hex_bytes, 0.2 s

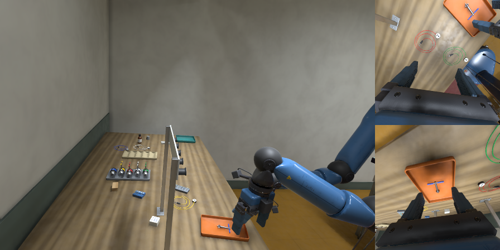R 272 590 776, -50 87 4, -8 0 -100, 68. L 236 448 558, -6 100 2, 89 4 46, 94. Base. Camera 664, 2 25 97, 100 -10 0

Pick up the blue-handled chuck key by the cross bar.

7FC7FD82380080080046D800800800800800800000800800800
